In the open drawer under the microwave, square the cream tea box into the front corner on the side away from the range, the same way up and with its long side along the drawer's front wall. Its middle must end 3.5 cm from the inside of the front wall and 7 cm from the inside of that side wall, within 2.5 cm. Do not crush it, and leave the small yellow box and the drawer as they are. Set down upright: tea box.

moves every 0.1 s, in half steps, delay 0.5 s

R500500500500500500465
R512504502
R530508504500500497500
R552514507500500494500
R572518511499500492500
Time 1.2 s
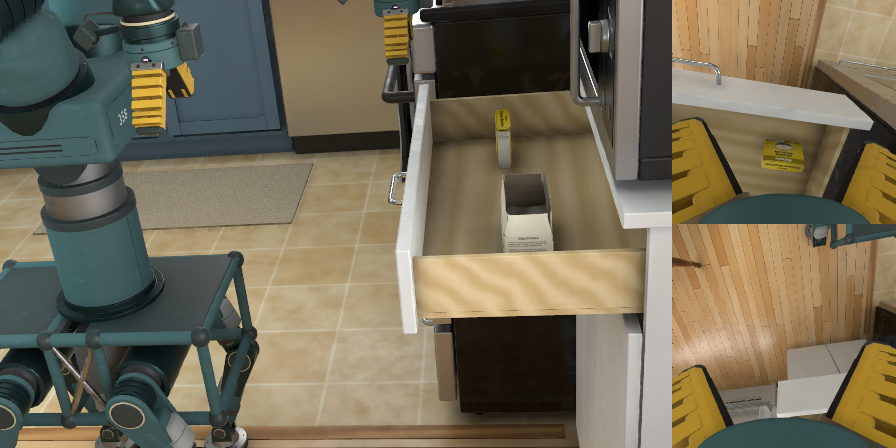C526 R439590517500600500513500599087e386476532 L515606608500600500513500599087e459504644

R588522514499500492500
R593524513498500493500
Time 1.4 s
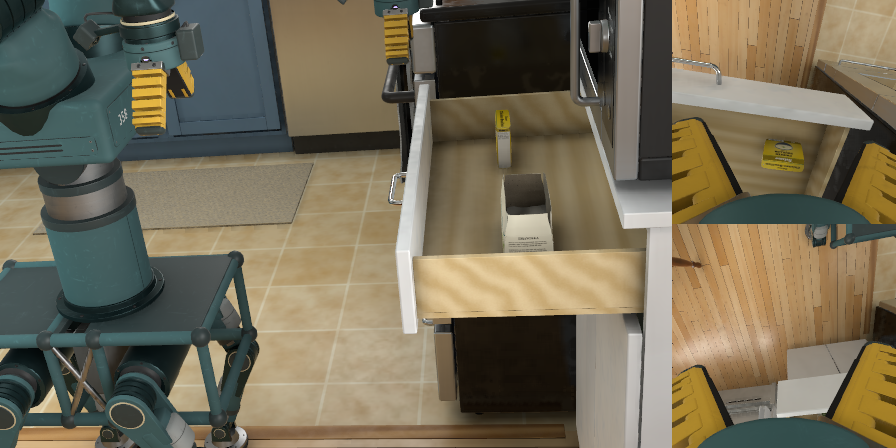C526 R439590517500600500513500599087e386476532 L515606608500600500513500599087e459504644

R595524514500500494500
R595524514500500494500
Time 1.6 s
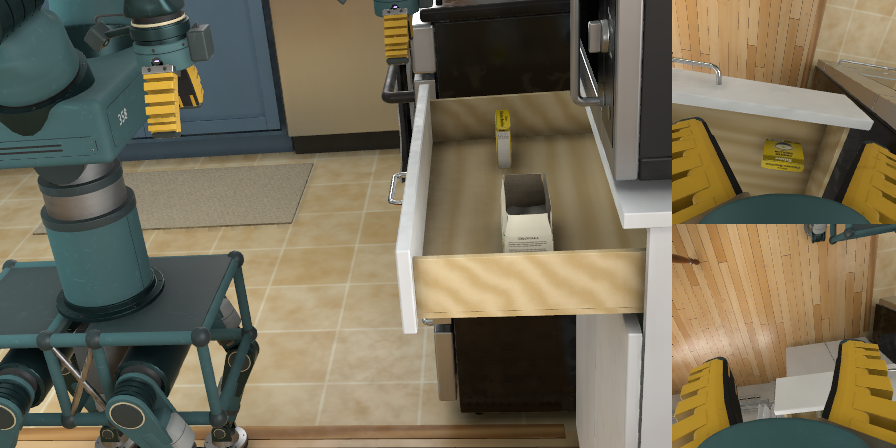C526 R443591518501600500513500599060e389477531 L515606608500600500513500599087e459504644

R595524514498500493500
R598526514498500493500
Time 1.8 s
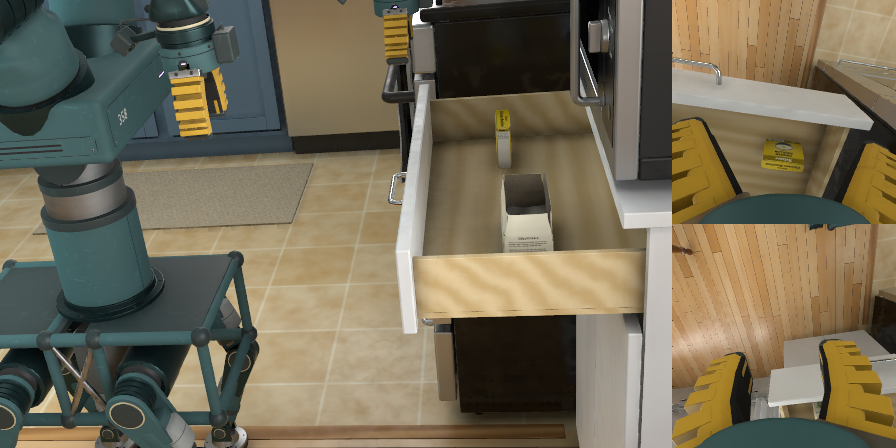C526 R454594520505600500514500599054e398481528 L515606608500600500513500599087e459504644

R595526514498500493500
R598526514499500492500
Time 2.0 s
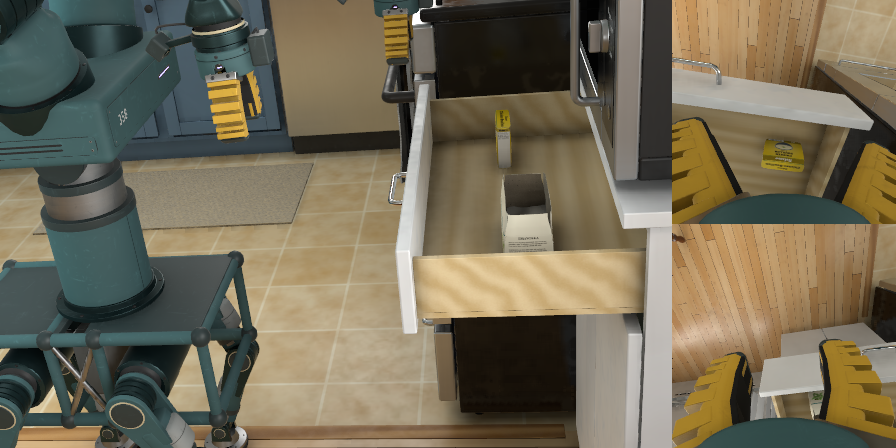C526 R462596521506600499514500599053e402482528 L515606608500600500513500599087e459504644

R596524513499500492500
R596524513498500493500
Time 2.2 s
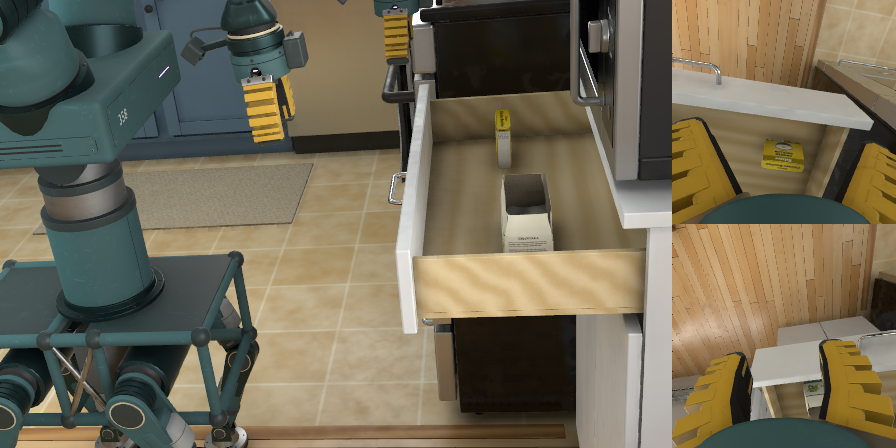C526 R473599522508600499514500599053e410486527 L514606608500600500513500599087e459504644

R595524514498500493500
R596524516501500493500
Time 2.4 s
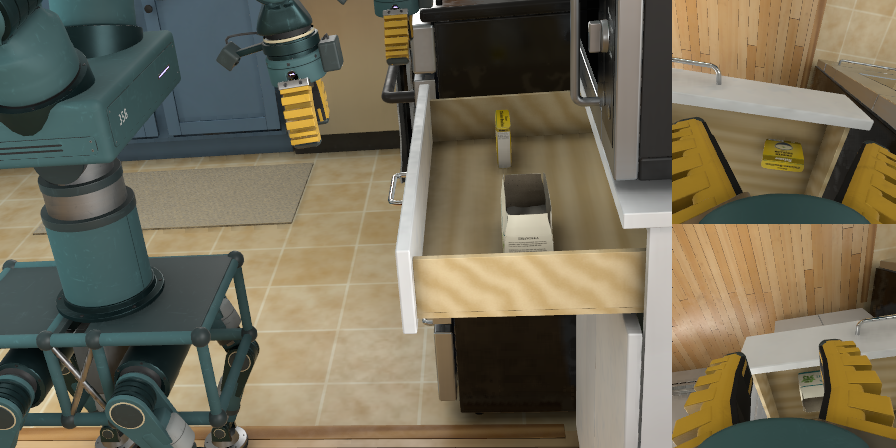C526 R484602524510599498513500599053e418491527 L515606608500600500513500599087e459504644

R596526513501500493500
R595528512498500493500
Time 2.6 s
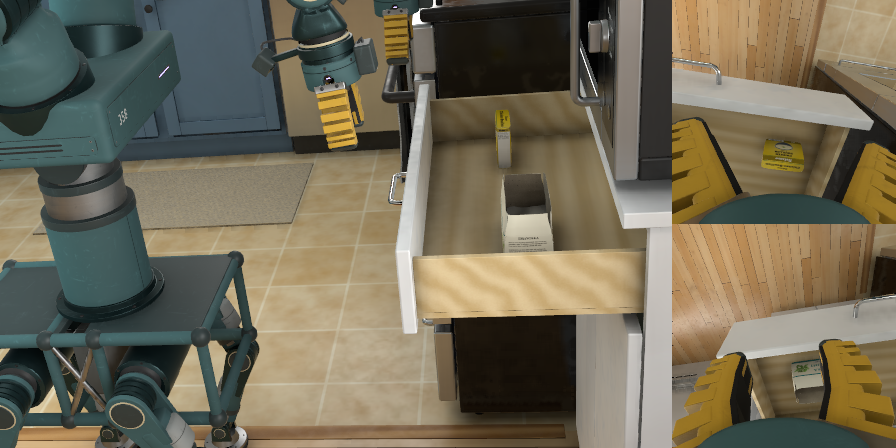C526 R495605526513599498514500599053e426496528 L515606608500600500513500599087e459504644

R592534512498500493500
R589540512499500492500
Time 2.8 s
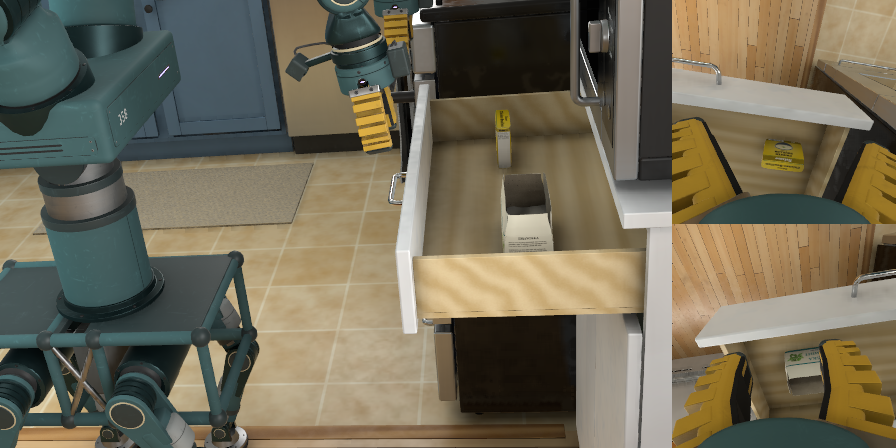C526 R505607527515599498514500599053e433501529 L515606608500600500513500599087e459504644

R582548508499500492500
R574556505498498493500
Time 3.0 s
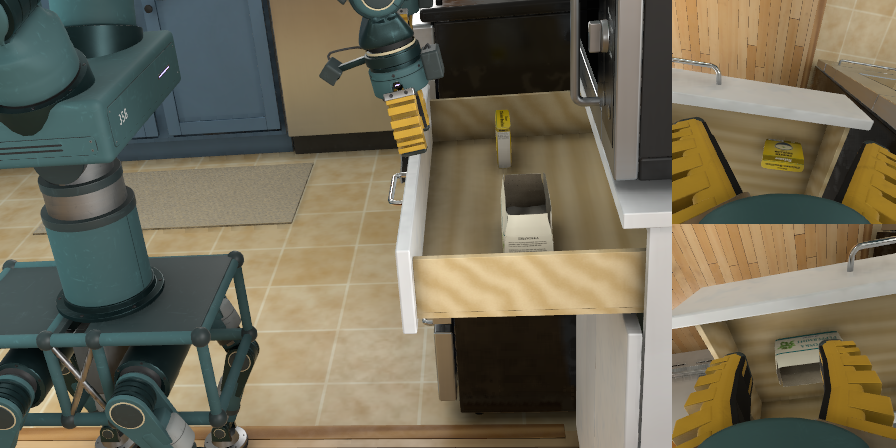C526 R516610529517598498514499599053e439508531 L515606608500600500513500599087e459504644

R556554502498500493500
R536550501498500493500
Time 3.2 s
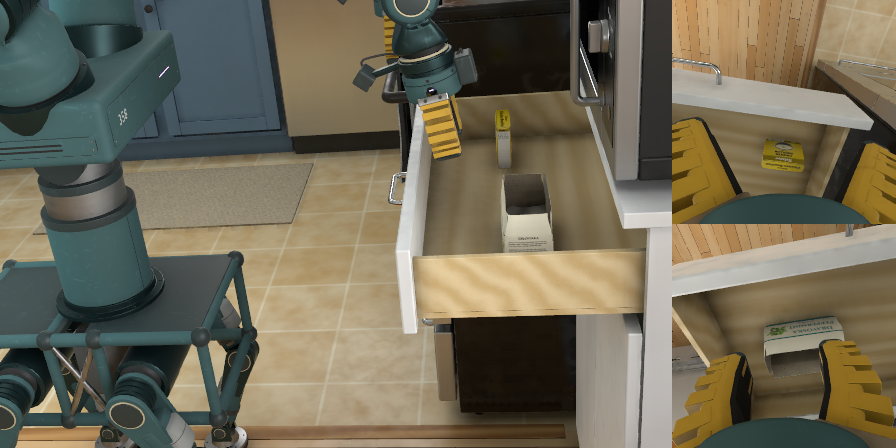C526 R526614531519598497514500599053e446515533 L515606608500600500513500599087e459504644

R518532497498500493500
R505512497
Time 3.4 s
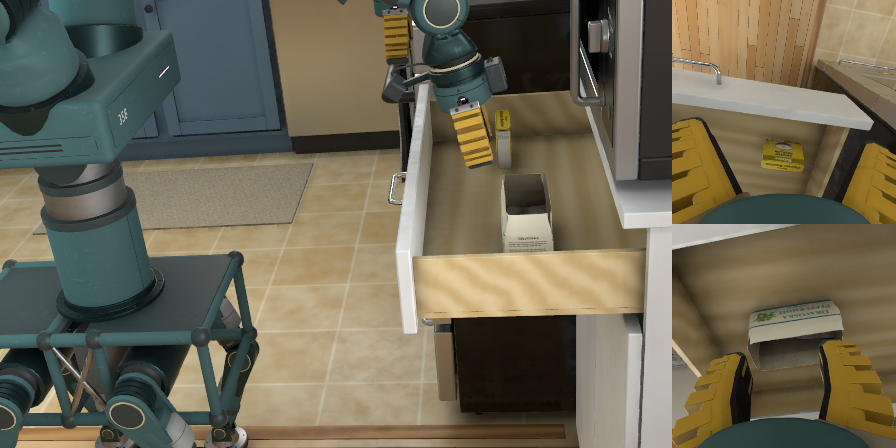C526 R538620532523597497514499599053e454530537 L515606608500600500513500599087e459504644

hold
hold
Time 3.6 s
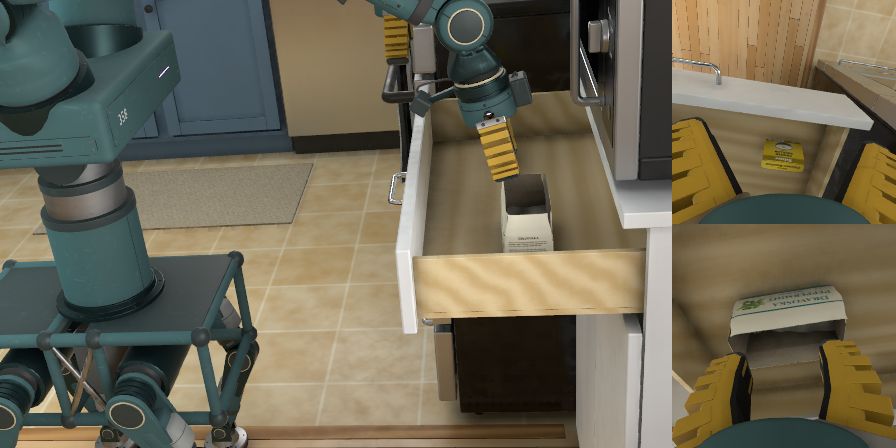C526 R544625533524597497513500599053e457535538 L515606608500600500513500599087e459504644

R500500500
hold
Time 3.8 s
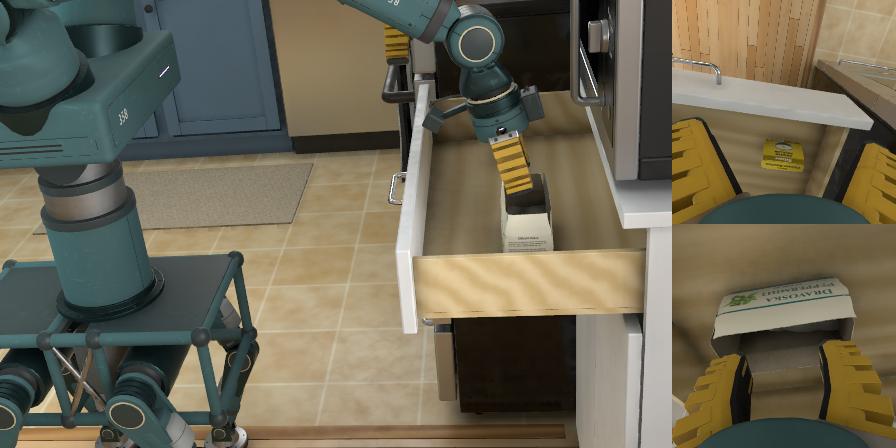C526 R547630533526596496513500599053e459542540 L515606608500600500513500599087e459504644

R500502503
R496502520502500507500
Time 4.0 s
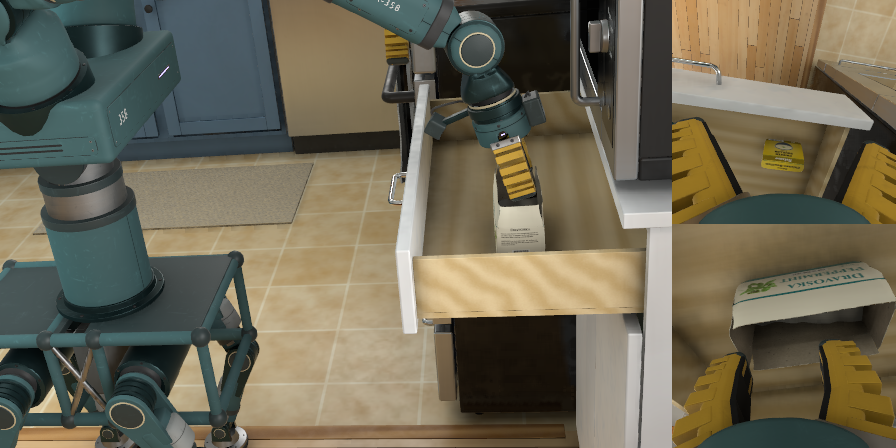C526 R547630533527596496513500599053e459544540 L515606608500600500513500599087e459504644

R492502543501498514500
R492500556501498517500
